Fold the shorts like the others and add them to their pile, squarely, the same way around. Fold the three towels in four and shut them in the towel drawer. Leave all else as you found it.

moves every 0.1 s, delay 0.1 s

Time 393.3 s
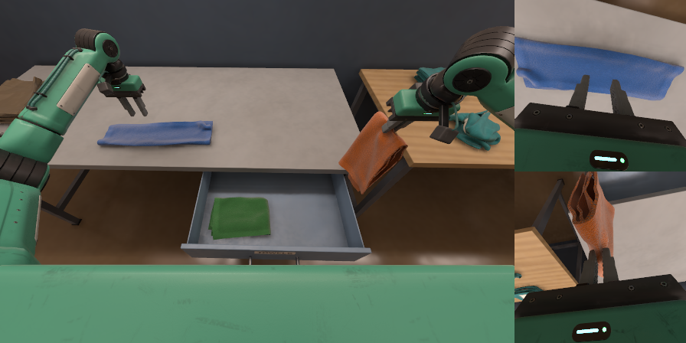C555 R589588344500593536400500501008e658566267 L395611392500600500400500499034e371584305 E500554

R524509472
R523513472
R521516475
R515519483
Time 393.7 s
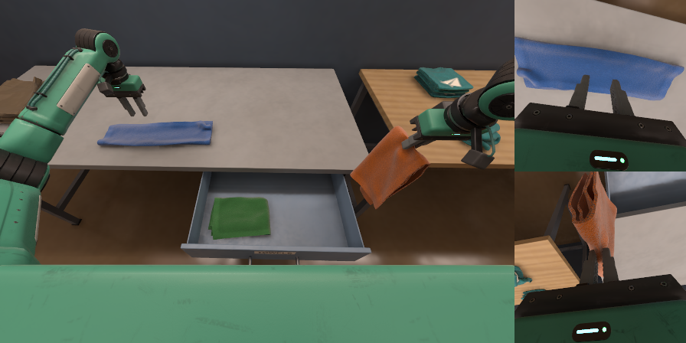C555 R598592334500593536400500501008e662560251 L395611392500600500400500499034e371584306 E500554

R509522491
R505527497
R503531499
R502535499
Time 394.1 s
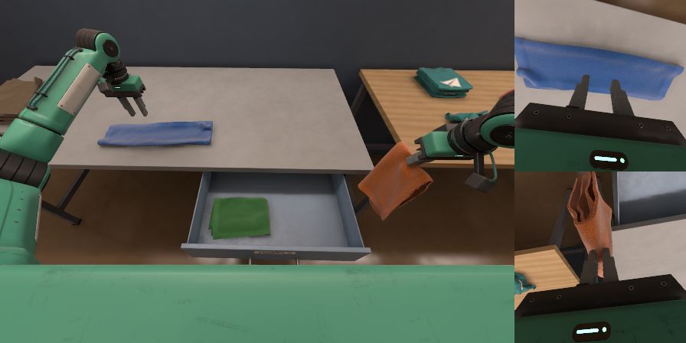C555 R602602330500593536400500501008e663555240 L395611392500600500400500499034e371584306 E500554

R501535498
R500522498
hold
R499499499
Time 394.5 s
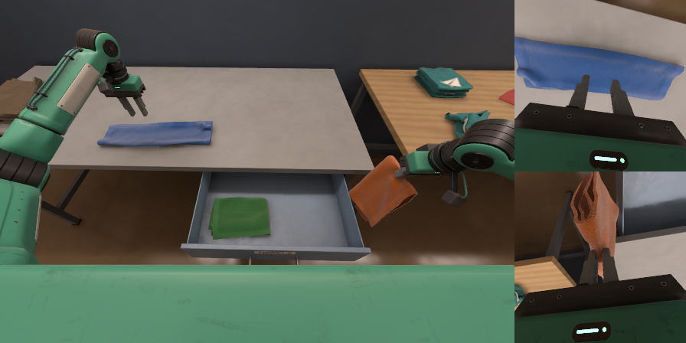C555 R603616330500593536400500501008e663555240 L395611392500600500400500499034e371584306 E500554

hold
R500499499
hold
hold
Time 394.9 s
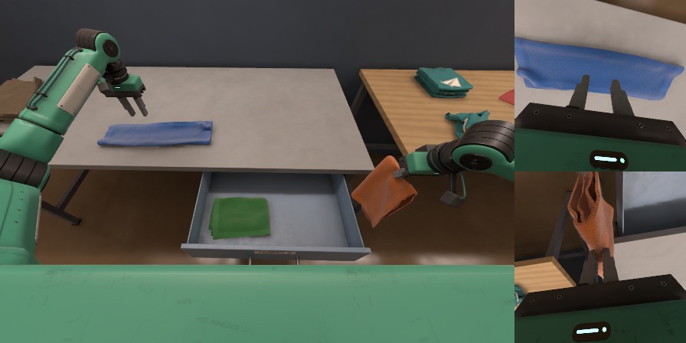C555 R603616330500593536400500501008e663555240 L395611392500600500400500499034e371584306 E500554

hold
hold
hold
hold
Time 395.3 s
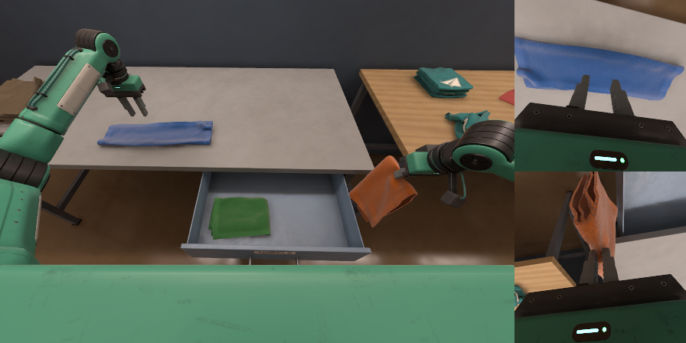C555 R603616330500593536400500501008e663555240 L395611392500600500400500499034e371584306 E500554

hold
hold
hold
hold
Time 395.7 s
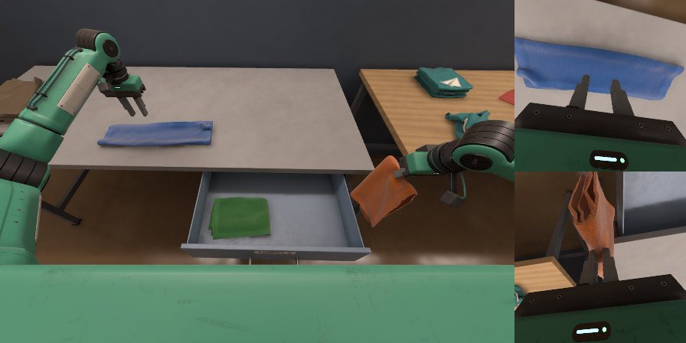C555 R603616330500593536400500501008e663555240 L395611392500600500400500499034e371584306 E500554

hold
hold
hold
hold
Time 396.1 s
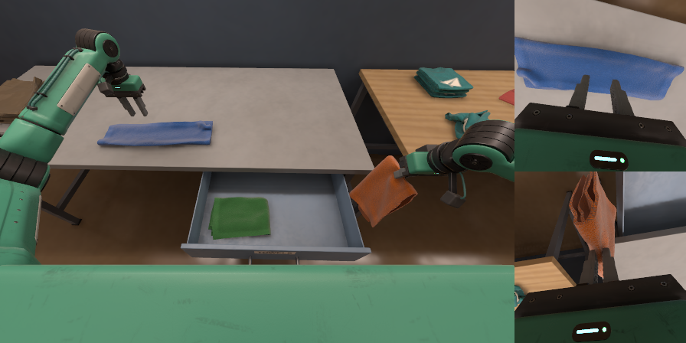C555 R603616330500593536400500501008e663555240 L395611392500600500400500499034e371584306 E500554

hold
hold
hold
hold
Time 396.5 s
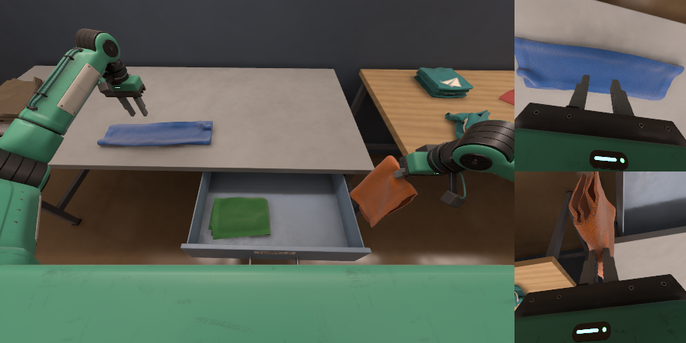C555 R603616330500593536400500501008e663555240 L395611392500600500400500499034e371584306 E500554

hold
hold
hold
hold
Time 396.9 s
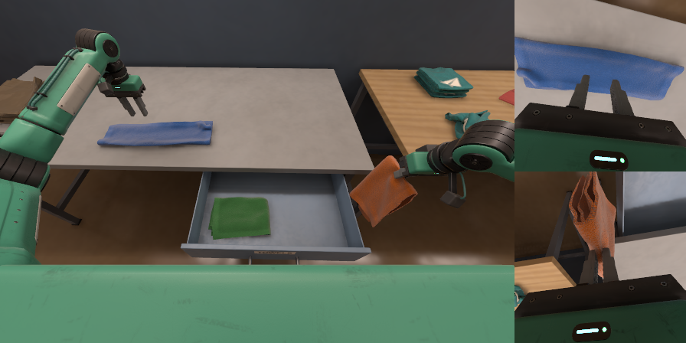C555 R603616330500593536400500501008e663555240 L395611392500600500400500499034e371584306 E500554

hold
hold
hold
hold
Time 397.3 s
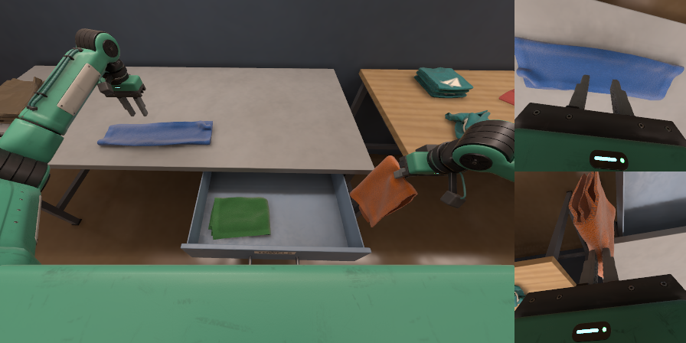C555 R603616330500593536400500501008e663555240 L395611392500600500400500499034e371584306 E500554

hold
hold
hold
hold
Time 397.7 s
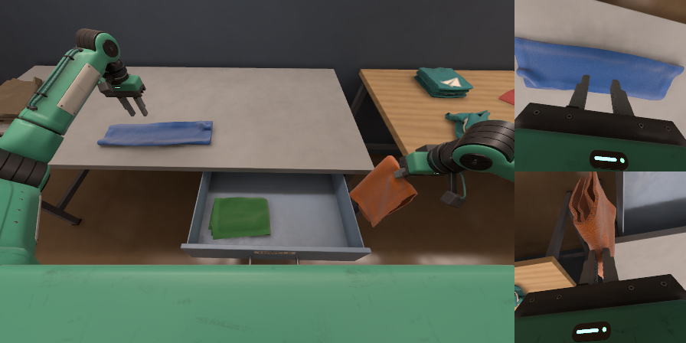C555 R603616330500593536400500501008e663555240 L395611392500600500400500499034e371584306 E500554

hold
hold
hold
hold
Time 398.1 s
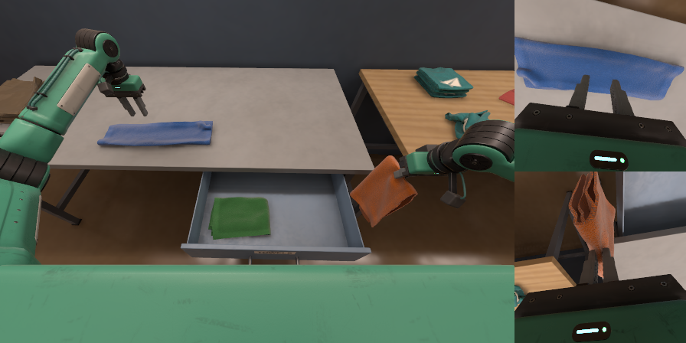C555 R603616330500593536400500501008e663555240 L395611392500600500400500499034e371584306 E500554

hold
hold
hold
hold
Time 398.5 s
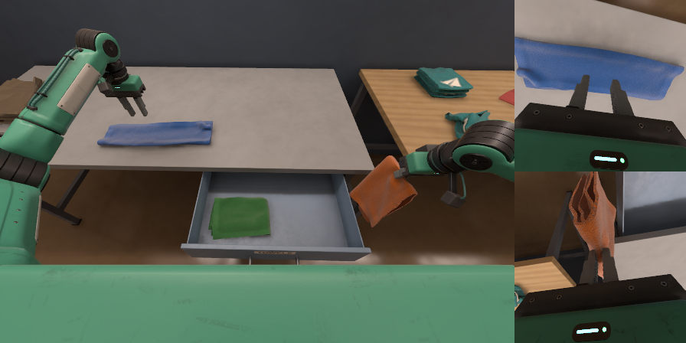C555 R603616330500593536400500501008e663555240 L395611392500600500400500499034e371584306 E500554

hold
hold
R496509500501501498500
R491518501501501496500
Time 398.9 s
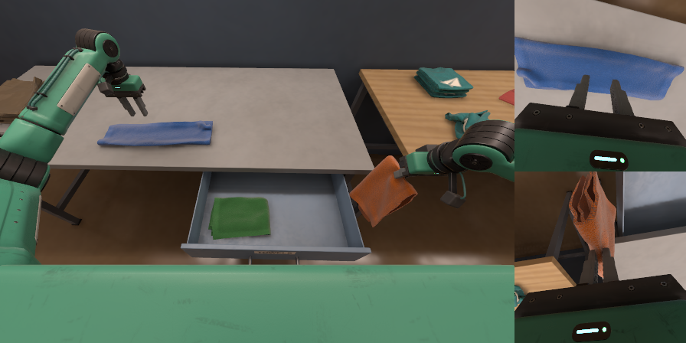C555 R603616330500593536400500501008e663555240 L395611392500600500400500499034e371584306 E500554

R489522502500500495500
R488521501500500495500
R487518500500500496500
R486516499500500495500
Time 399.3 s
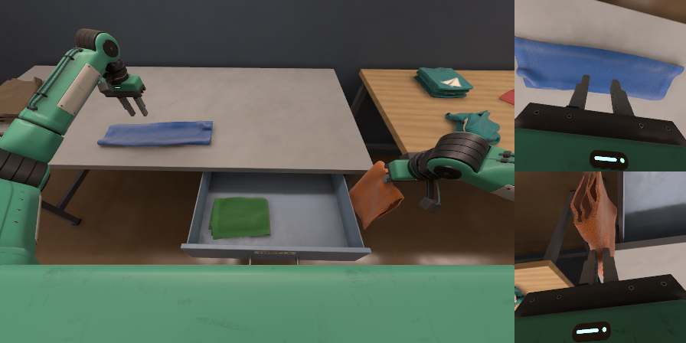C555 R599625331506593536400506502008e662563247 L395611392500600500400500499034e371584306 E500554

R485515499500501494500e494522525
R483513500500501494500
R481511500500500494500
R480511499500500494500
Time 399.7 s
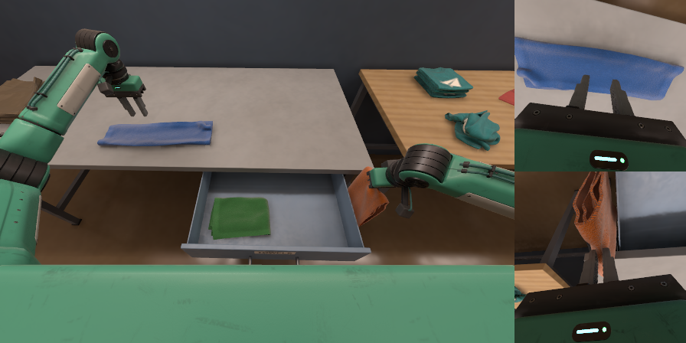C555 R592633331514592536401514503008e659575260 L395611392500600500400500499034e371584306 E500554

R479510498500500494500
R478510498500500493500
R478510499500499493500
R479510499500500493500
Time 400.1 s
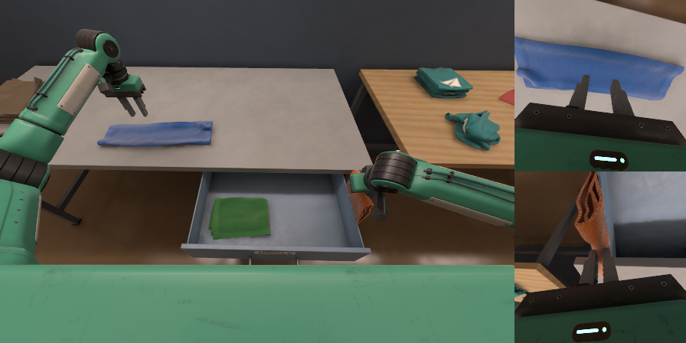C555 R582638331523591536403524503008e652586272 L395611392500600500400500499034e371584306 E500554

R480509499500500492500
R480509499500500491500
R480508499500500491500
R479508499500500491500e474519529
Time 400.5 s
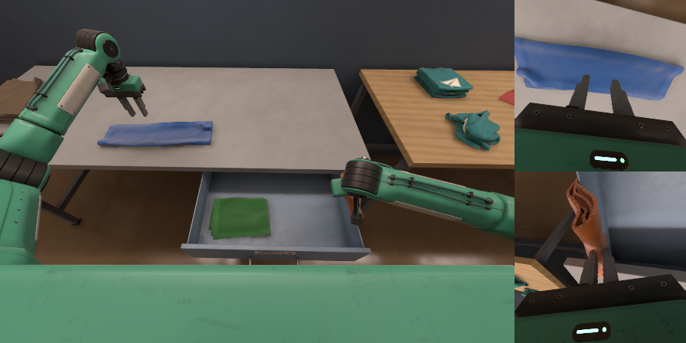C555 R575642331532588535406533502008e645595280 L395611392500600500400500499034e371584305 E500554

R479509499500500491500
R480509499500500491500e472513528
R479510498499500492500e474496536
R480510499499500493500e474480543
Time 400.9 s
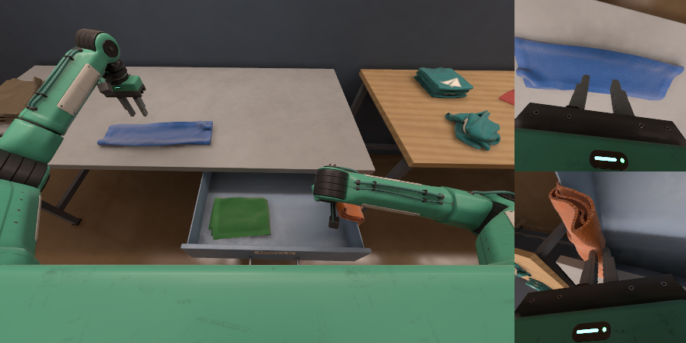C555 R566646331543583535411546503008e633602292 L395611392500600500400500499034e371584305 E500554

R481510500500500494500e474479540
R481510501500500495500e473485533
R480510501500500496500e471491528
R481511501500500496500e471493525
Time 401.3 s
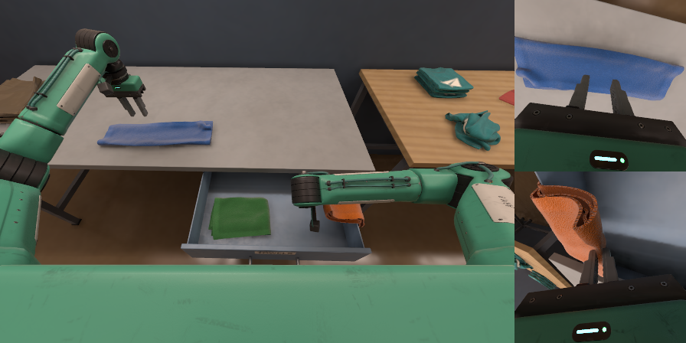C555 R558651331551578535416554502008e621595308 L395611391500600500400500499034e372584305 E500554

R481512501499500496500e470496522
R481512501499500496500e469497520
R481513500500500496500e469499517
R481513500500500496500e470502514
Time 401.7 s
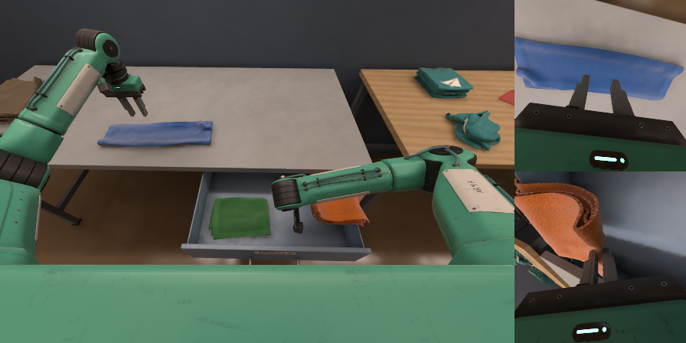C555 R549656332556575535419559502008e608593318 L395611391500600500400500499034e372584305 E500554

R481514499e471500513
R482514499500499499500e472496513
R483514499500499499500e471494513
R483515499500500498500e470497511
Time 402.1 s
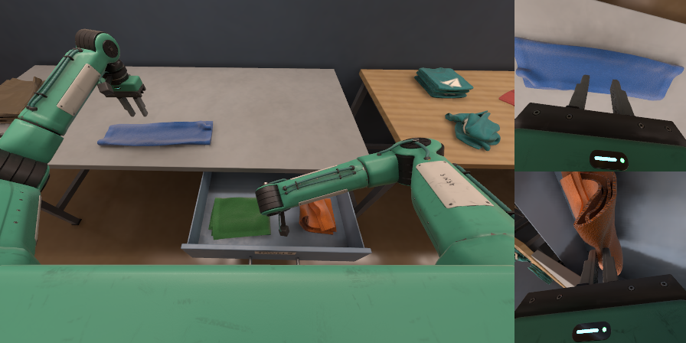C555 R541662332559573535422562502008e596593324 L395612391500600500400500499034e372584305 E500554

R483516499e470497510
R484515499500500499500e472495509
R491509499e483497505
R497502499e494500501
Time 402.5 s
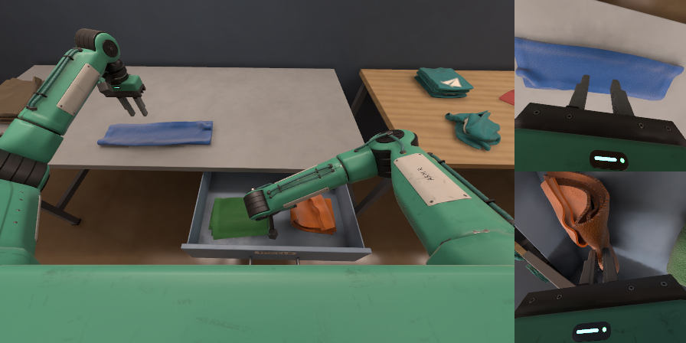C555 R534669332561571535424564502008e583591328 L395611391500600500400500499034e372584305 E500554

Re500500500
hold
hold
hold
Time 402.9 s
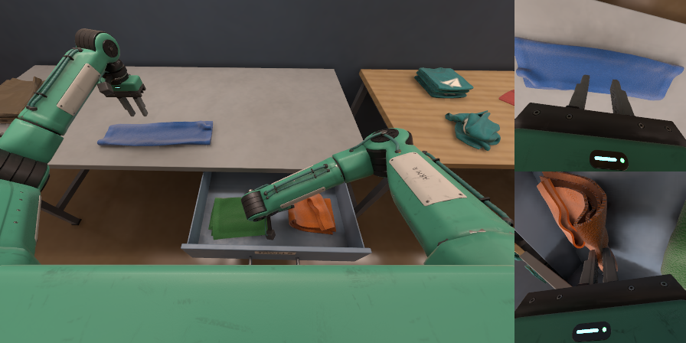C555 R533670332561571535423564502008e582591329 L395611391500600500400500499034e372584305 E500554

hold
R500500500
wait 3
R500500499
R498502499e494497502
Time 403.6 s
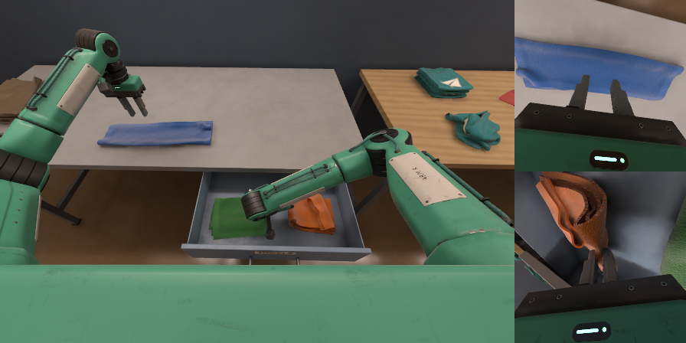C555 R533670332561571535423564502008e581591329 L395611391500600500400500499034e372584305 E500554

R497503499e491496503
R497503499e491496503
R497504499e492497503
R497503499e492498502
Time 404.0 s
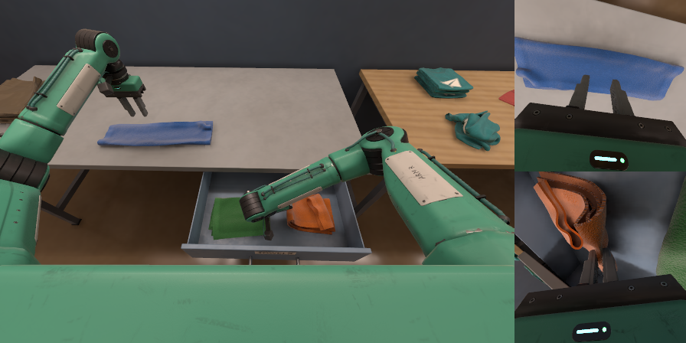C555 R531672332561571535424564502008e579590329 L395612391500600500400500499034e372584305 E500554

R497503499499500500500e494499501
R497503499
R497504499
R496504499
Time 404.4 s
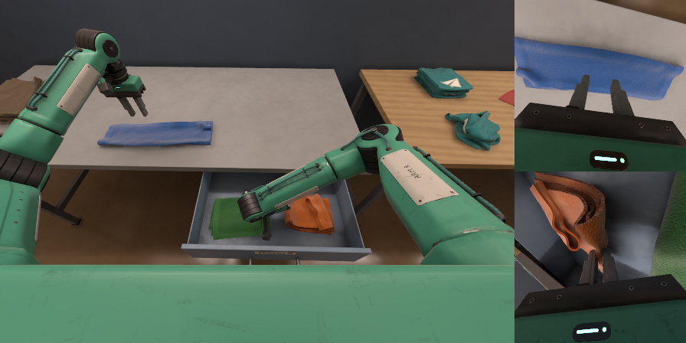C555 R530673332561571534424564502008e576590330 L395611391500600500400500499034e372584305 E500554

R496503499
R497503499
R497503499
R497504499
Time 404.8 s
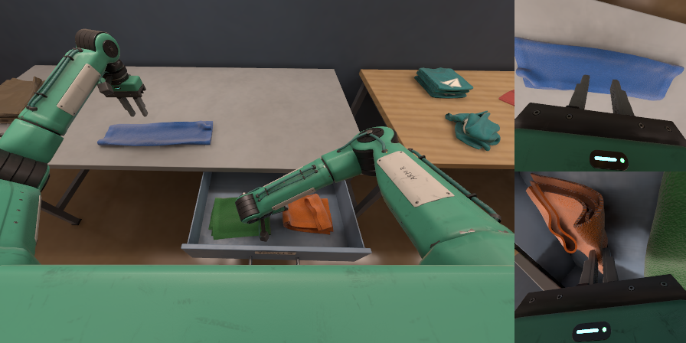C555 R528675332561572534423564502008e574592330 L395612391500600500400500499034e372584305 E500554

R496504499
R497504499
R497503499
R498502499
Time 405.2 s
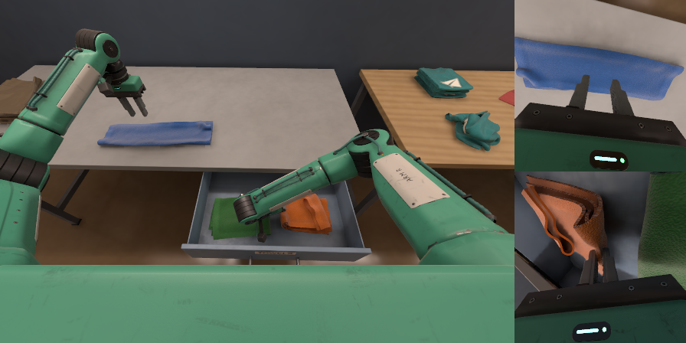C555 R526677332561572534423564502008e572593329 L395612391500600500400500499034e372584305 E500554

hold
hold
R505490499500500502500
R510482499500500504500
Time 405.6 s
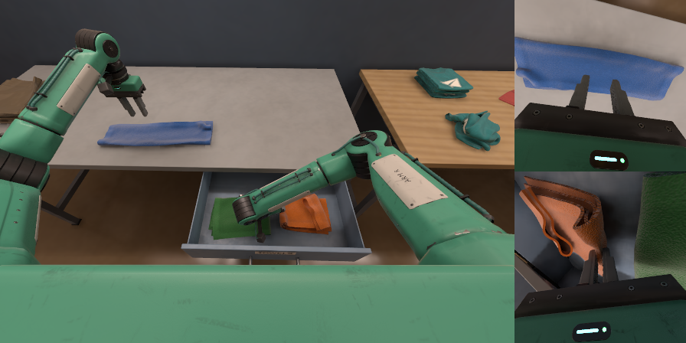C555 R526678332561572534423564501008e573593329 L395612391500600500400500499034e372584305 E500554

R513479499500500504500e521482504
R513480498500500504500
R512480499500500504500
R513480499500500505500
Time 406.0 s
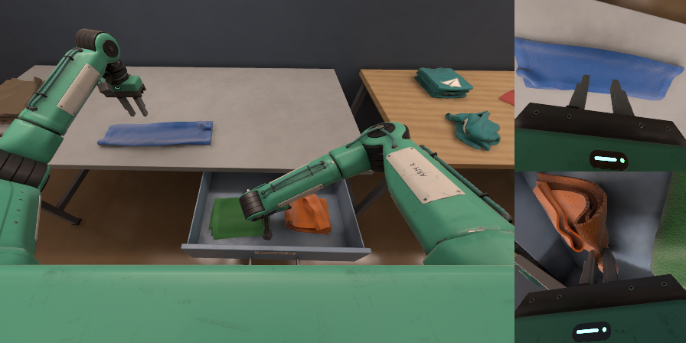C555 R530670332556575535420559501008e580587330 L395611391500600500400500499034e372584305 E500554

R514480499500500506500
R514481499501500506500
R514481499501500506500
R514481498500500507500e527483495
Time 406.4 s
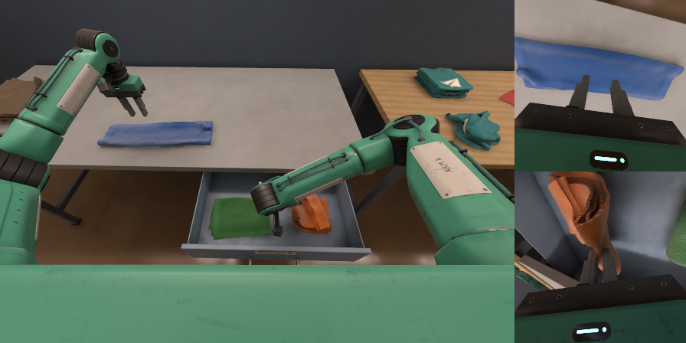C555 R536661331549580535414552502008e594580329 L395611391500600500400500499034e372584305 E500554

R514482498500500507500e528482494
R514482499500500507500
R514481499500500507500
R514481499500500508500
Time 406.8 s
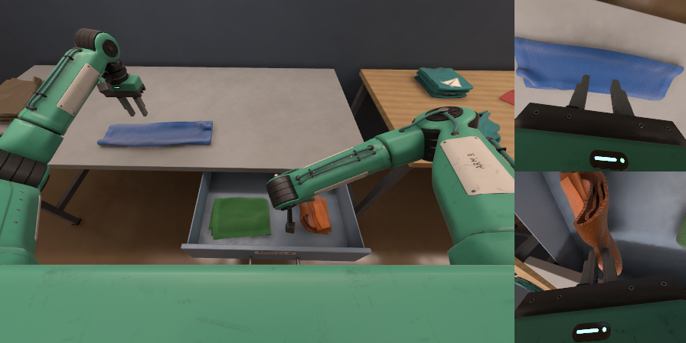C555 R541654331542584535410544502008e603574327 L395611391500600500400500499034e372584305 E500554

R513481498500500509500
R513481499500500508500
R513481499500500508500
R512483499500500508500e527486482
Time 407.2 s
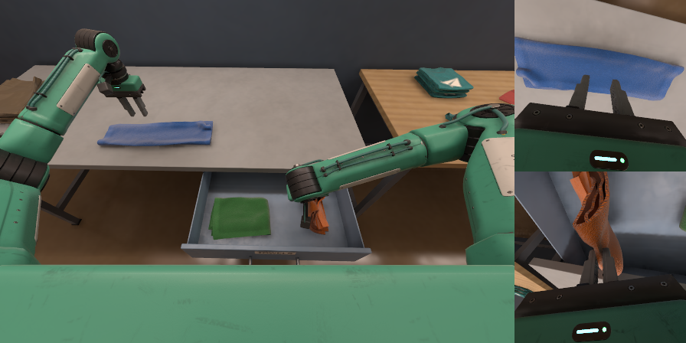C555 R546646331531588535406533501008e617568321 L395611391500600500400500499034e372584305 E500554

R507488499
R503495499500500502500
hold
hold
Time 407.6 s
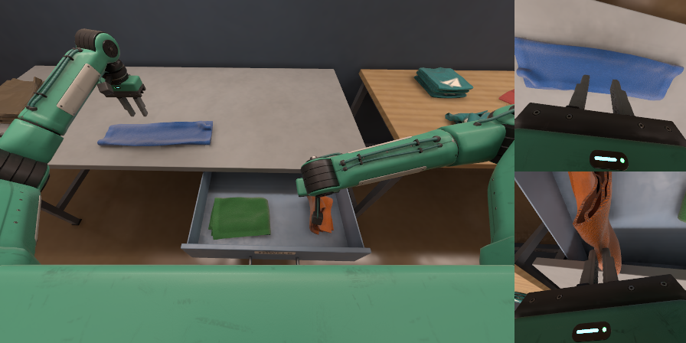C555 R550641331525590535403526501008e624564316 L395611391500600500400500499034e372584305 E500554

hold
hold
hold
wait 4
R501505499500501499500
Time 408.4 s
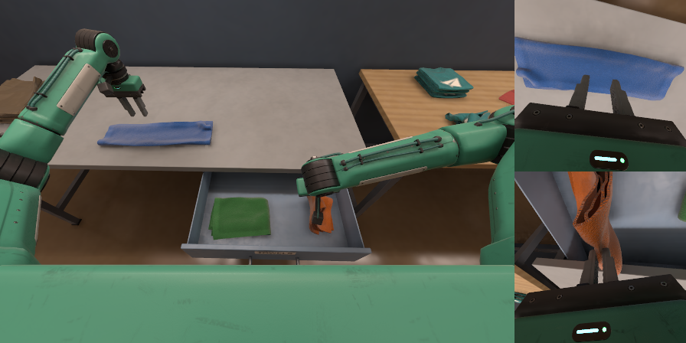C555 R550641331525590535403526501008e624564316 L395611391500600500400500499034e372584305 E500554

R501511499500501496500
R501514499501500495500
R501514499501500495500
R501513499500500495500
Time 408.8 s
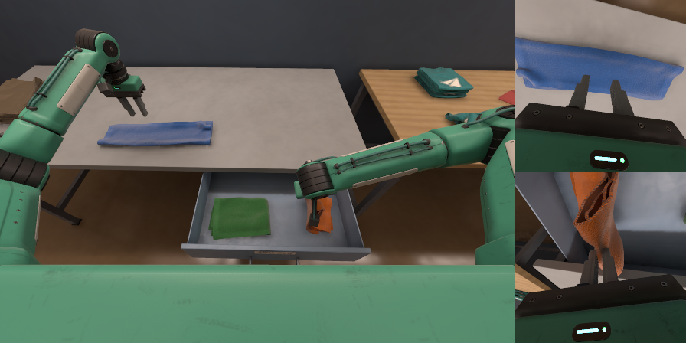C555 R550646331530588536405532502008e620568318 L395611391500600500400500499034e372584305 E500554

R499512499500500494500
R498511499500500493500
R496511499500500493500e479506512
R493511499500500493500
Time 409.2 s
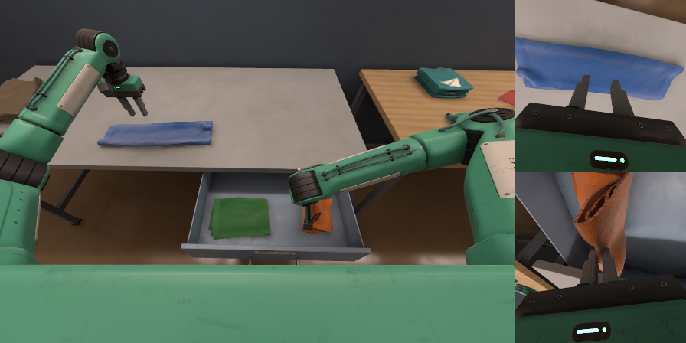C555 R549651331537586535408539502008e615571321 L395611391500600500400500499034e372584305 E500554

R493510499500500494500
R496506498500500496500
hold
hold
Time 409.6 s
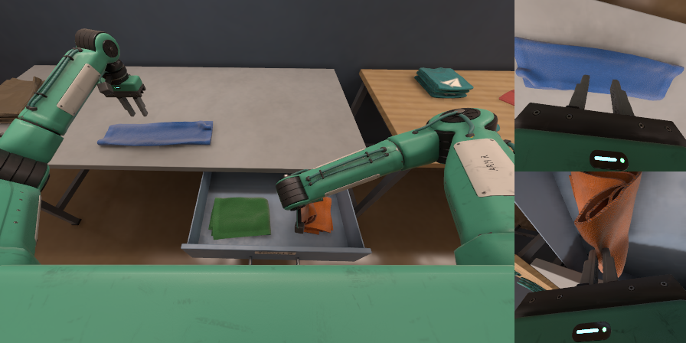C555 R547655331544583535411546502008e607574325 L395611391500600500400500499034e372584305 E500554

hold
hold
R500499500
hold
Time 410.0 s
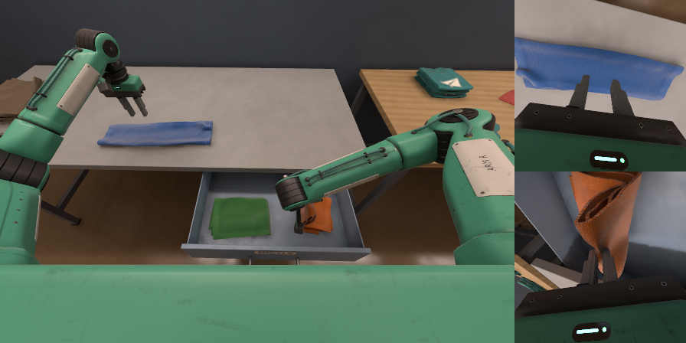C555 R547655331544582535411546502008e607574325 L395611391500600500400500499034e372584305 E500554

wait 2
R500500499
R493502499500500498500
R486504500500500496500
R482505500500500495500
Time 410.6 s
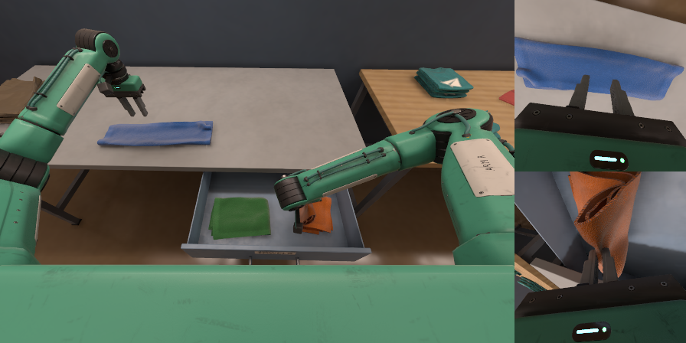C555 R545656331546582535412548502008e602576327 L395611391500600500400500499034e371584305 E500554

R482506500500500496500
R482507499499500496500
R483507499499500496500e473507507
R483508500500499496500e473505507
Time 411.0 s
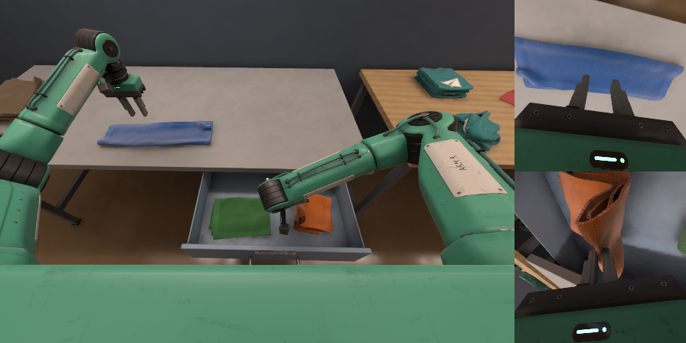C555 R538658331550579535415553502008e594579329 L395611391500600500400500499034e372584305 E500554

R484508500500499497500e472500507
R484509500500500497500e470498507
R484509500500500497500e472501505
R484510499500500497500e475507502
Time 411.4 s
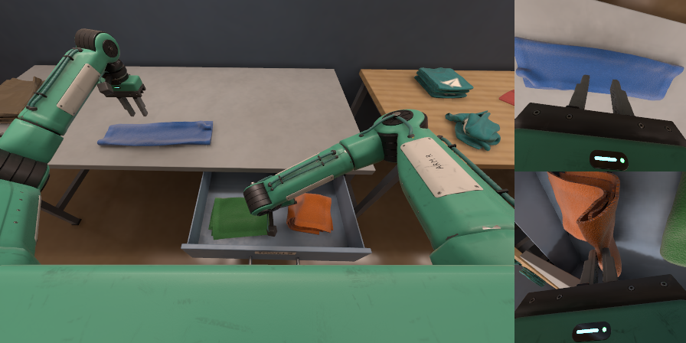C555 R530662332554577535418557502008e582580332 L395611391500600500400500499034e372584305 E500554

R485510499500500498500e478510500
R485511500500500498500e479509500
R484511500500500497500
R484510500
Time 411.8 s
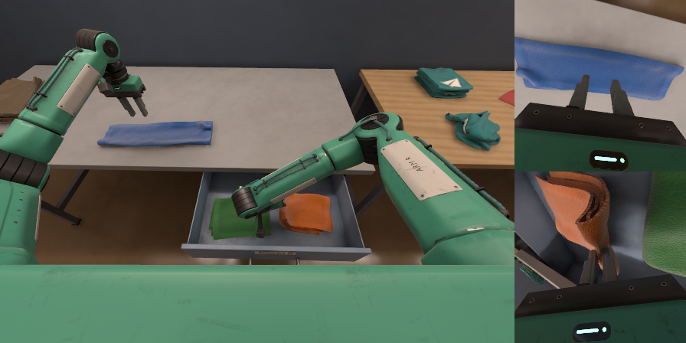C555 R523667332557574534420560502008e572583332 L395611391500600500400500499034e372584305 E500554

R484509500500500498500
R484509500500500498500
R484509499500499498500
R490505499
